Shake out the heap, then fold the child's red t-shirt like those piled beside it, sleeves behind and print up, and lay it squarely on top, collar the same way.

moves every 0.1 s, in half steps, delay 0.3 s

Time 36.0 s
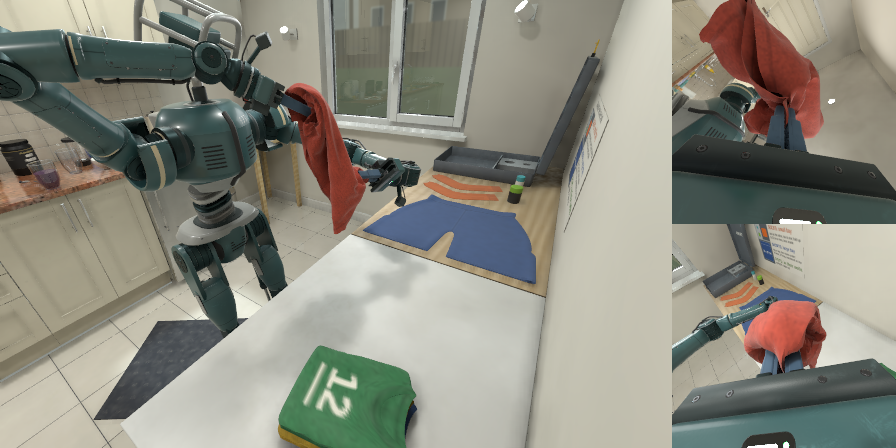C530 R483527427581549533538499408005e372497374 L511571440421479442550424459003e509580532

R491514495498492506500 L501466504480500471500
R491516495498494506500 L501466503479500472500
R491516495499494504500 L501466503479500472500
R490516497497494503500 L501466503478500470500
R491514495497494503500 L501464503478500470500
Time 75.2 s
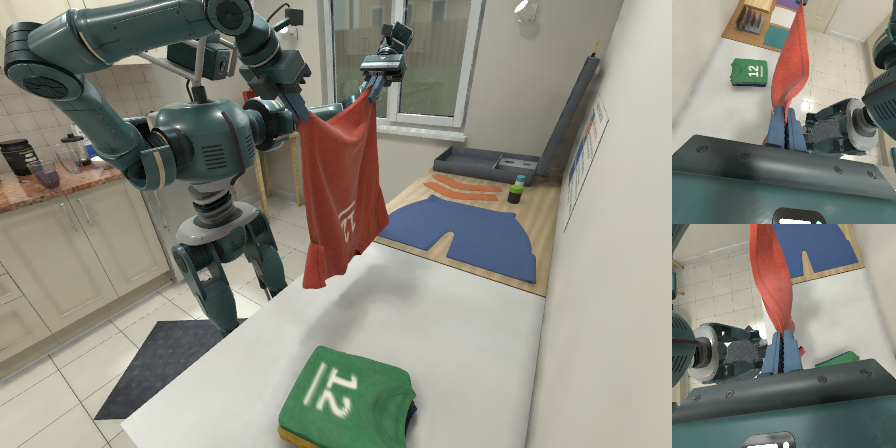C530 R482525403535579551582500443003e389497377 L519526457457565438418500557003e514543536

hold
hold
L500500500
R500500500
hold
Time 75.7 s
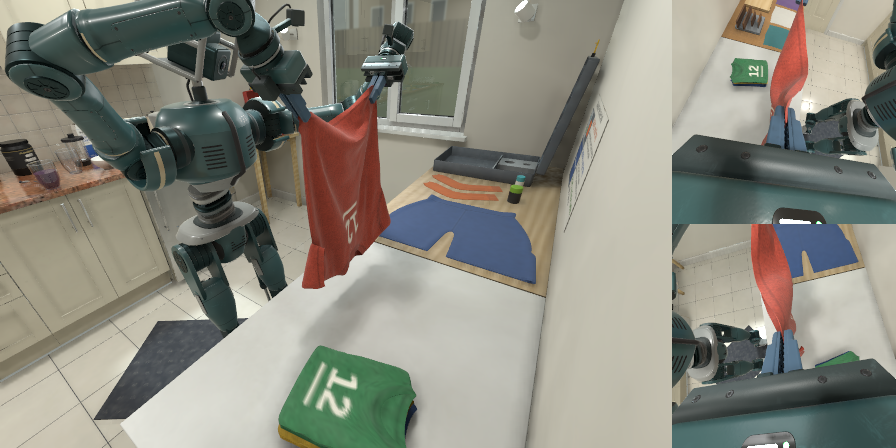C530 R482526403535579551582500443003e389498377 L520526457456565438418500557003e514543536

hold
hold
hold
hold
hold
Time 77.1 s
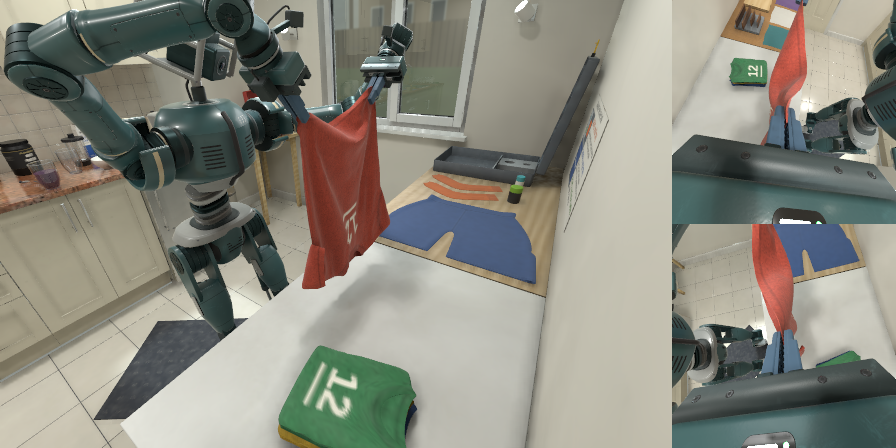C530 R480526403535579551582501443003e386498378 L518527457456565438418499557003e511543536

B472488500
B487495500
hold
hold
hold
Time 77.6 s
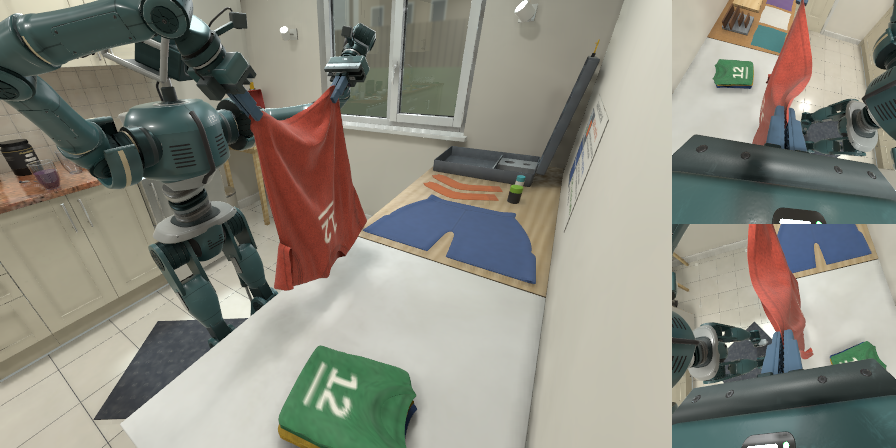C530 R456525409535579551582500443003e364498383 L493525463457565437418500557003e489543541

hold
hold
hold
hold
hold
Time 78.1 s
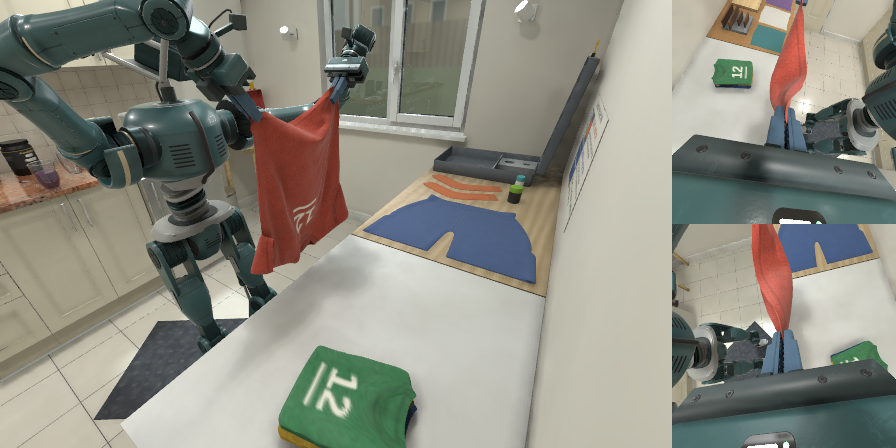C530 R456526409535579551582500443003e364498383 L494526463456565438418500557003e489543541

hold
R488502505 L488502505
R474504509 L476504509
R460504512 L461504517503500499500
R448506517 L449506521
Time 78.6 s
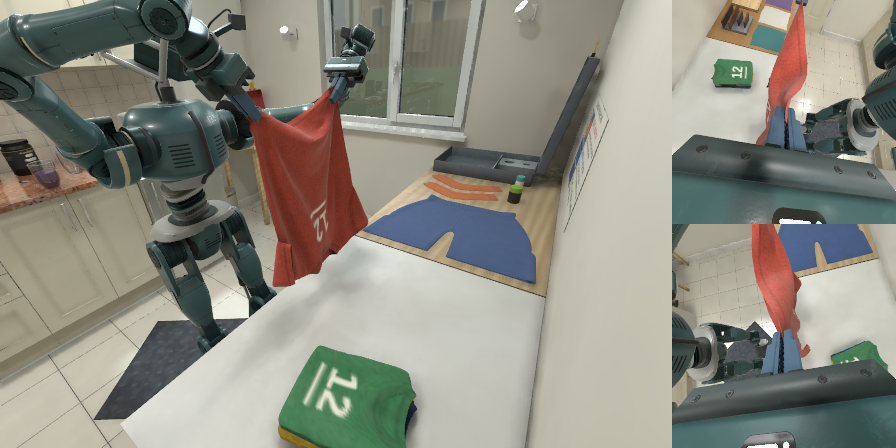C530 R456526409535579551582500443003e364498383 L494526463456565438418500557003e489543542

R444508518 L447508521503500499500
R444506518 L447508521503502499500
R444506518e450516484 L447506521503502499500
R446508518 L447506521503500499500
R446508518 L447508521503500499500
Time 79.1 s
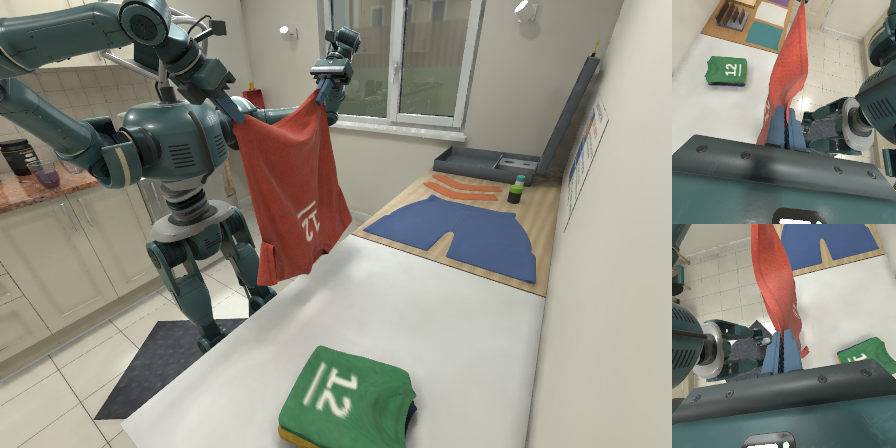C530 R445527413535579551582500443003e353498380 L483527467458566438418500557003e488546548

R444508518e457526484 L447508523
R444506518e459528483 L447508523503502499500
R446508516e461528485 L450506520
R457506516e471528486 L459504516503500499500
R469504511e482522490 L470504514
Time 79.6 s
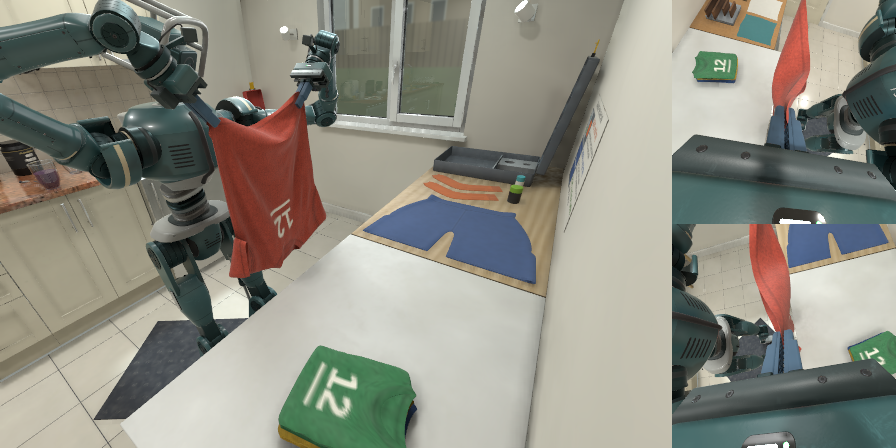C530 R430529418535579551582500443003e339503376 L468529473458568440418500557003e485548556

R484502505499500502500 L485502508
hold
hold
L501500498
hold
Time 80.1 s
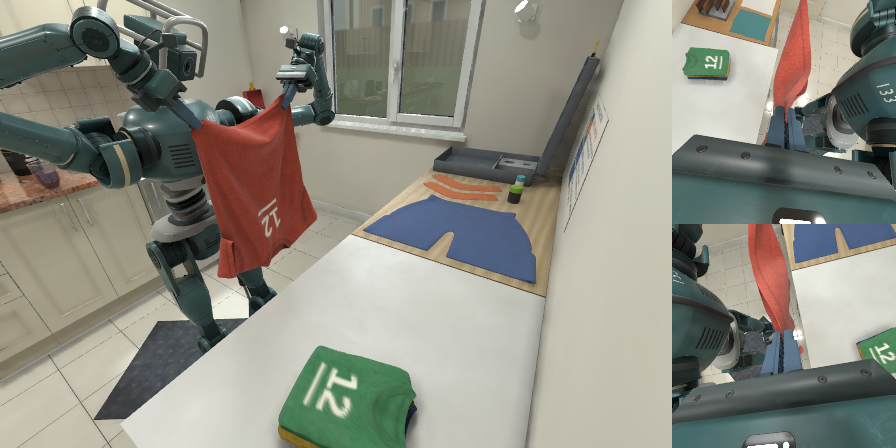C530 R420531421535579551582500443003e332509373 L458531477459569441418500557003e484547561

hold
hold
R497498501 L497498501
hold
hold
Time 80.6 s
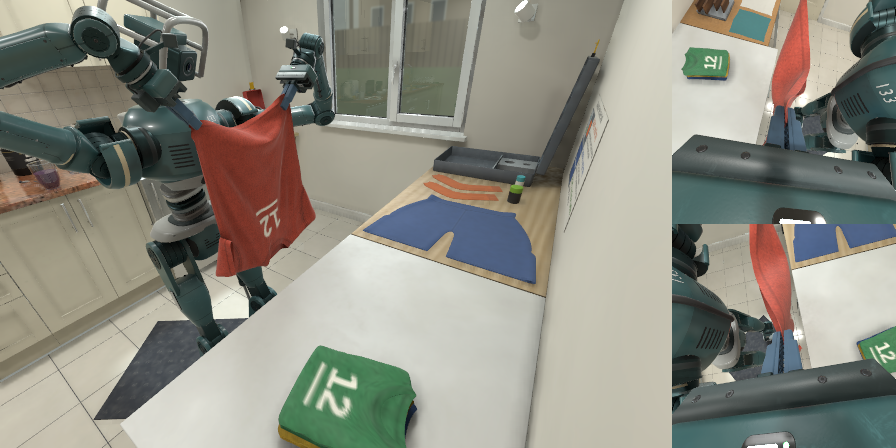C530 R420531421535579550582500443003e332509373 L458531476459569441418500557003e484547560

hold
hold
hold
hold
R500504500 L500504500
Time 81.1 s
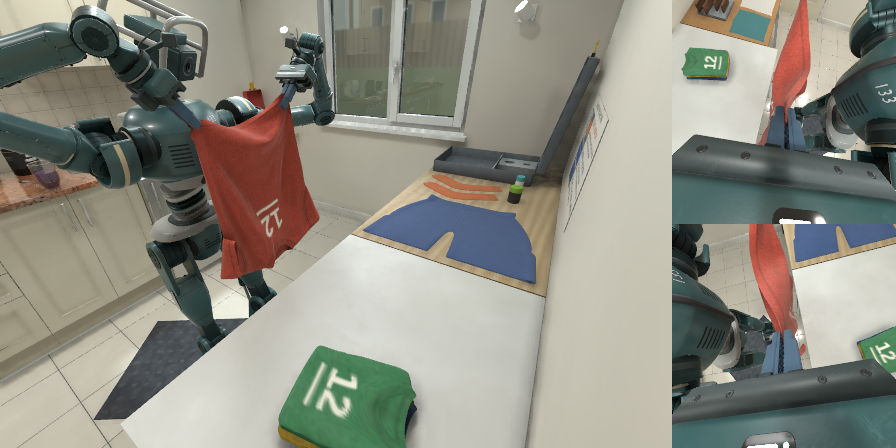C530 R419531421535579551582500443003e332509373 L458530476459569441418500557003e484547560

R500514500e500514500 L500514500e500512500
R501526498e500528500 L500526500e500524500
R501536498e500538500 L500536500e501536498
R502544501e500542500 L500544500e500542500
R499552502e499548497 L500552500e499548504
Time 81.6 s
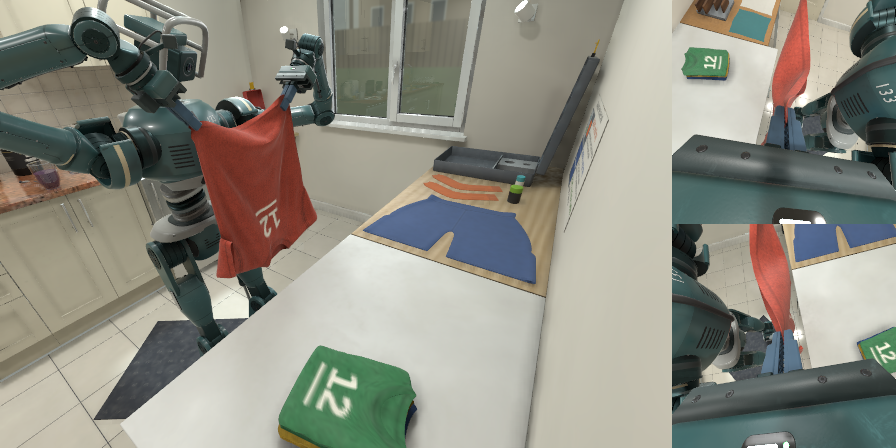C530 R420532421535579551582500443003e332510373 L458532476459569441418500557003e484548561

R500550500e499548497 L500550500e499546504
R500548500e498546499 L500548500e499544502
R500544500e500544500 L500544500e500544500
R500540500e500542500 L500542500e501542498
R500540500e500542500 L500542500e501542498
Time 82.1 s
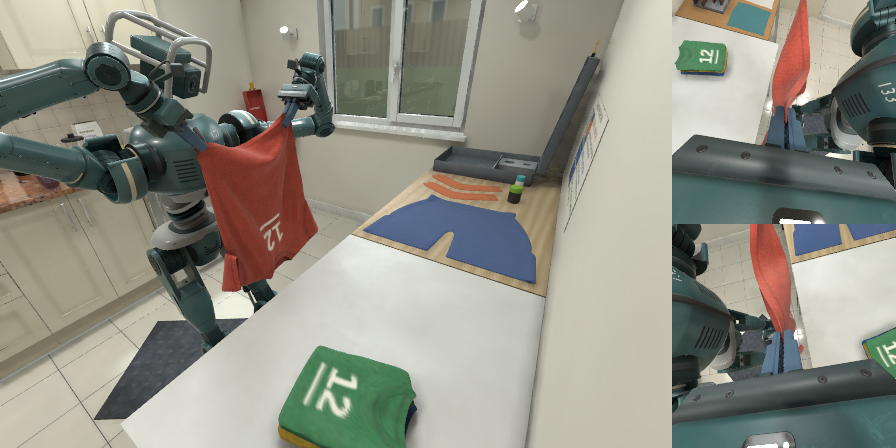C530 R420545421535579551582500443003e332522373 L458544476459569441418500557003e483560561

R500542500e498542499 L500542500e501542498
R500540500e500540500 L499538502e501540498
R500538500e500540500 L499538502e500538500
R500540500e500540500 L500540500e501540498
R500540500e500540500 L502540501e501540498
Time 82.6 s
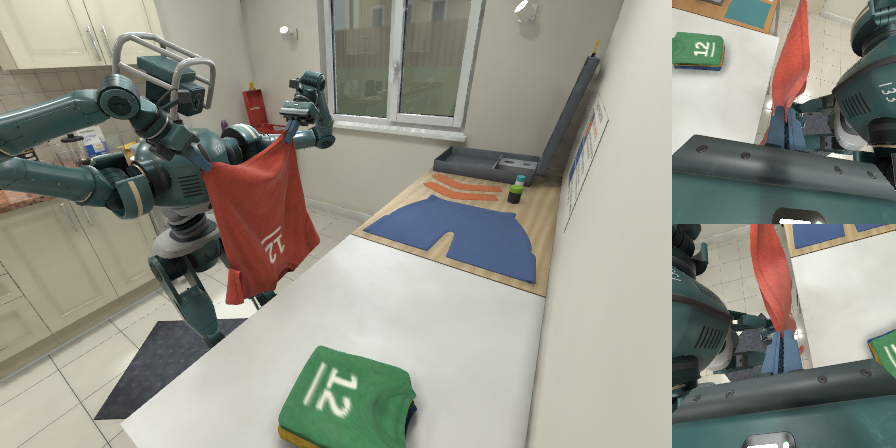C530 R420556421535579551582500443003e332534373 L458556476459569441418500557003e483572561

R500540500e498540499 L500542500e500540500
R500540500e498540499 L500540500e500538500
R500538500e500540500 L500538500e501538498
R500538500e500540500 L500538500e501538498
R500536500e499538502 L500536500e501538496
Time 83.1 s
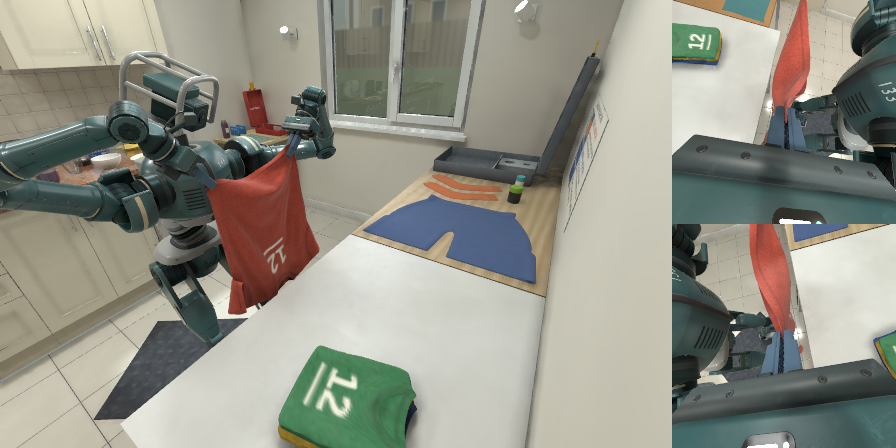C530 R420567421535579551582500443003e332545373 L458567476459569441418500557003e483583561

R500528500e499536504 L500528500e502534492
R500516500e499524502 L500518500e502522492
R500506500
hold
hold
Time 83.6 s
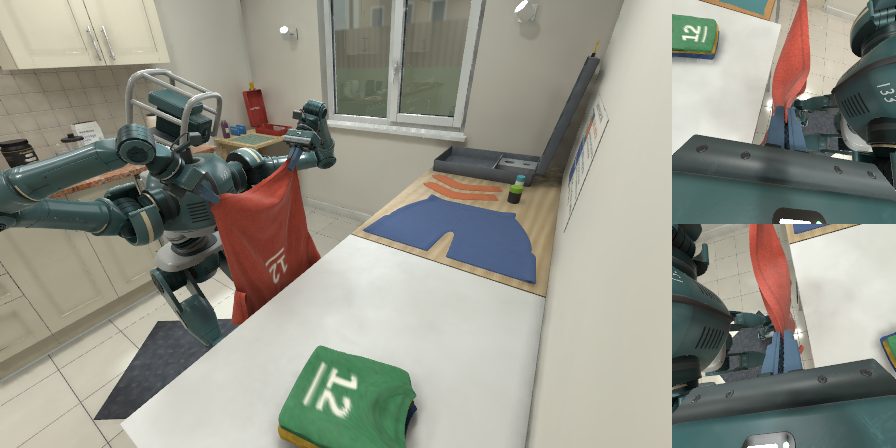C530 R420577421535579551582500443003e332555373 L458577476459569441418500557003e484593561

hold
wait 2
B503501500
B512503500
B523506500
B528508500
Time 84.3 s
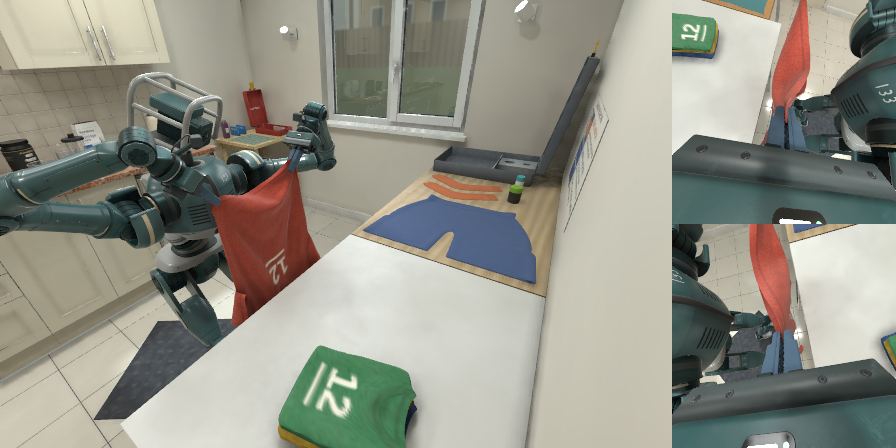C530 R420578421535579551582500443003e332556373 L458578476459569441418500557003e484595560

B521506500
B509504500
B505507500
B510515500
B518523500
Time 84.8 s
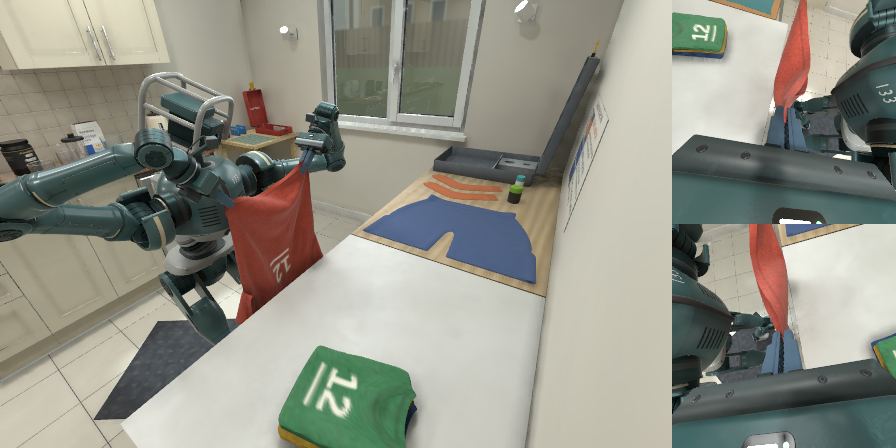C530 R431578417535579551582501443003e342556369 L469578473459569441418500557003e494595557

B523528500
B524529500
B522527500
B519523500
B514516500
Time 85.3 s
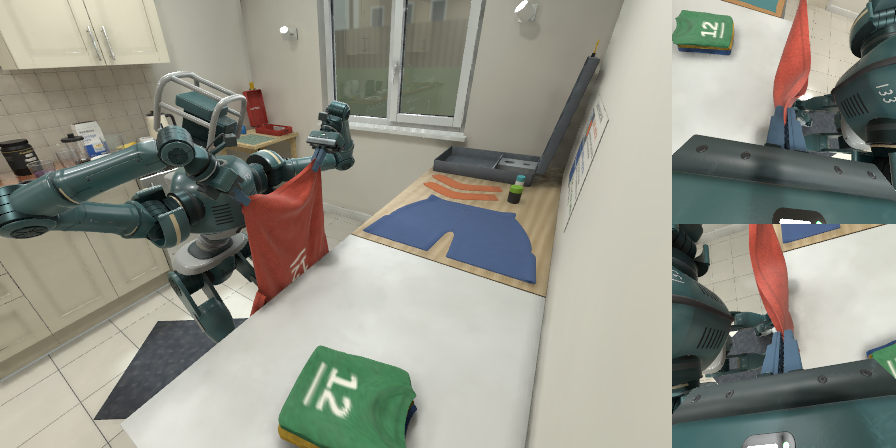C530 R441578421535579551582500443003e353556373 L480578476459569441418500557003e505595560

B507508500
hold
hold
hold
hold
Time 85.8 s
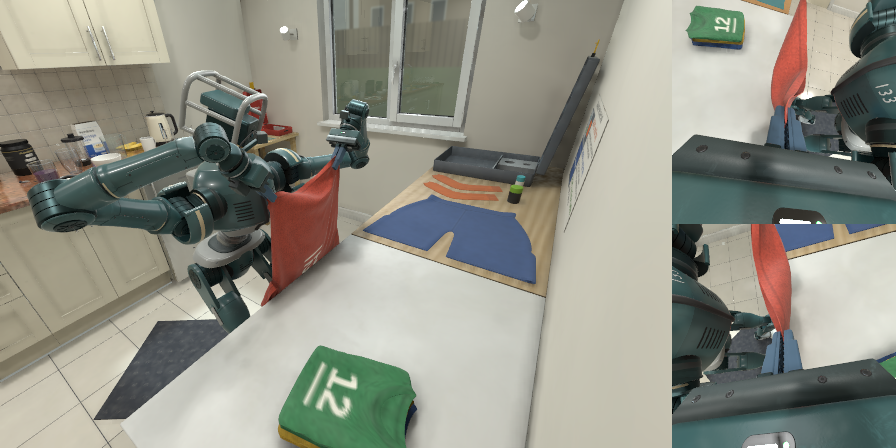C530 R455578425535579550582500443003e367556376 L494578480459569441418500557003e519595564

hold
hold
hold
hold
hold
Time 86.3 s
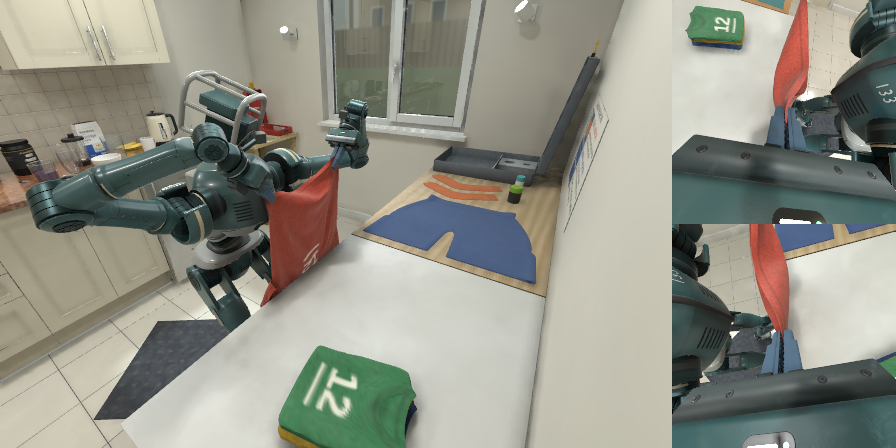C530 R454578424535579551582500443003e366556376 L493578480459569441418500557003e518595564

hold
hold
hold
hold
hold
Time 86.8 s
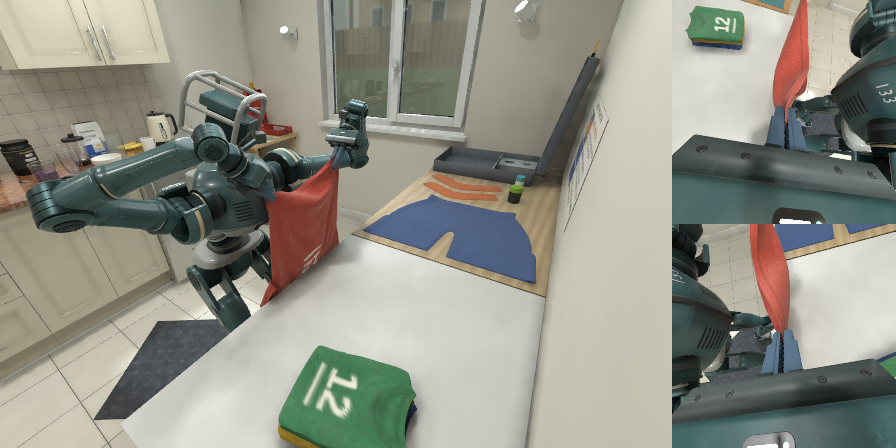C530 R454578424535579551582500443003e367556376 L493578480459569441418500557003e518595564

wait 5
B503501500
B514504500
B530509500
B541512500
B542512501
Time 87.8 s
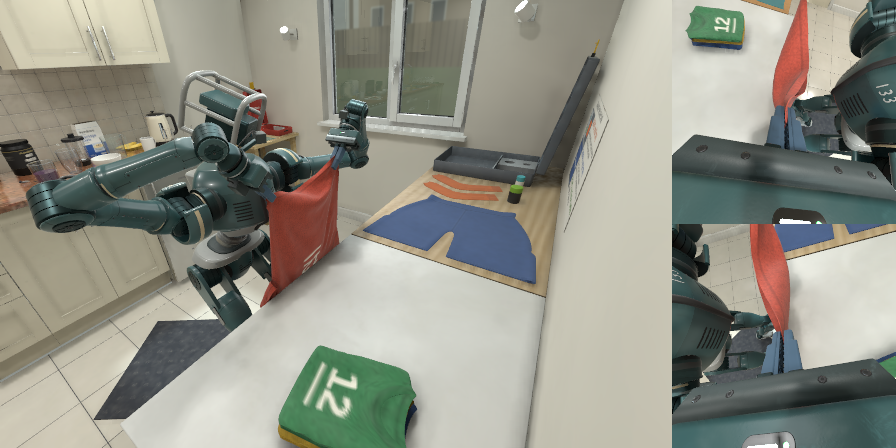C530 R454578424535579550582500443003e367556376 L493578480459569441418500557003e519595564

B533510501
B519506500
hold
hold
hold
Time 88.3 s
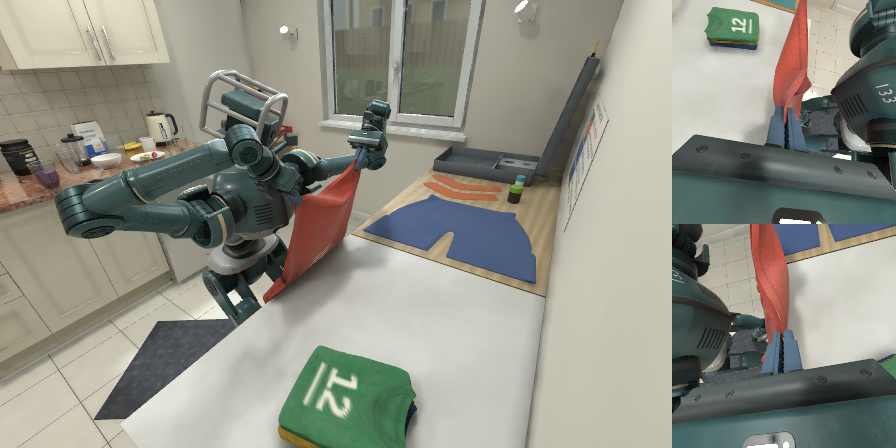C530 R474578418535579551582500443003e386556370 L512578473459569441418500557003e537595558

hold
hold
hold
hold
hold
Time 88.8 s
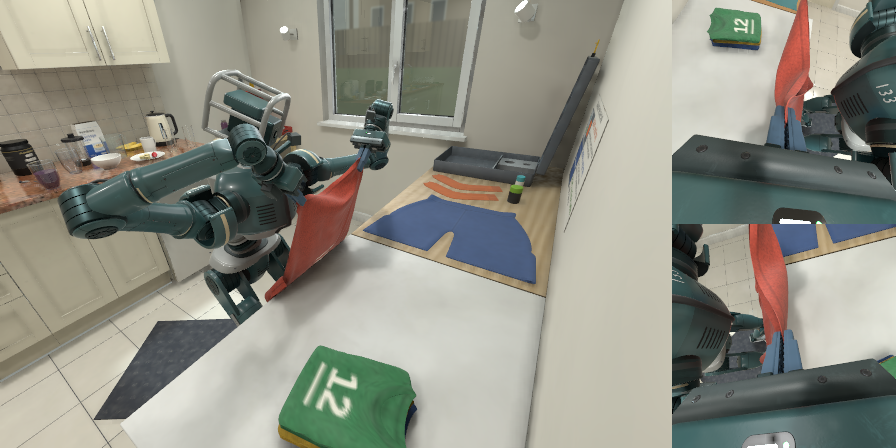C530 R474578418535579551582500443003e387556370 L513578473459569441418500557003e538595557

R510508495 L510508495
R523518486500502500500 L523518488503498499500
R536528478499506502500 L536528478503496499500
R546534475497506501500 L545534472503494497500
R548538473497506501500 L548536473505494497500
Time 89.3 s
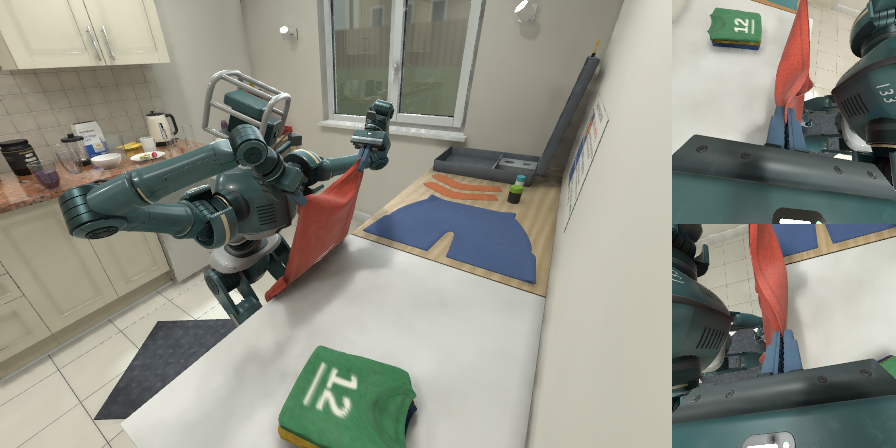C530 R475579417535579551582500443003e387556369 L514579473459569441418500557003e538595557

R549538472497506501500e532498498 L550538474505494497500
R549540472498506499500e532498500 L549540472503494497500
R549540472498506499500 L547540471503494497500
R545542472 L546540473503496497500
R542544474500504500500 L544544474503496499500
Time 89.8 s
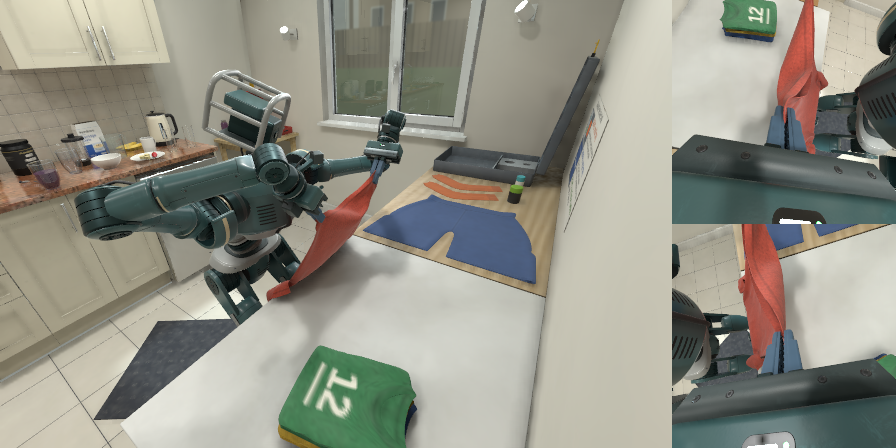C530 R487588411536580547579501439003e395557368 L526588466463572442415500553003e540598554

R540546473 L540546475
R538548474 L537548476
R537550476 L537550476
R537550476e535512496 L537550476
R538550474 L537550476
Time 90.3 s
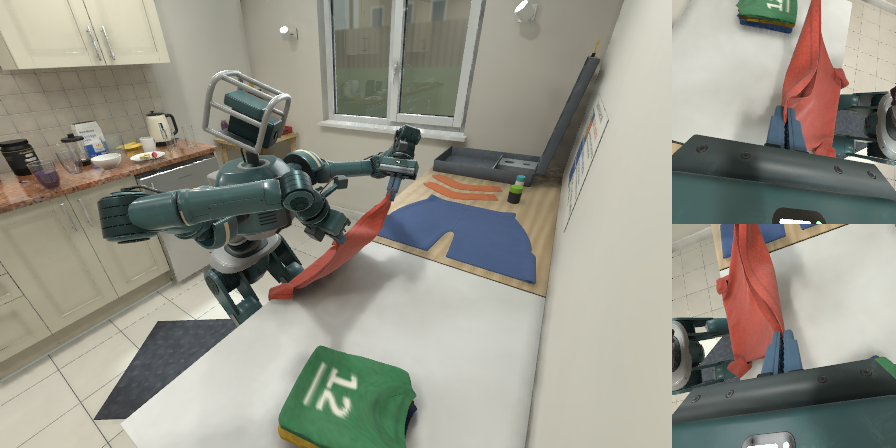C530 R499600403537581546577500436003e405559367 L538600459466574442413499550003e541603550

R536550474 L538550474
R535550476 L538550474
R535548477 L535548477
R529540482 L529538482
R521528486 L521528486
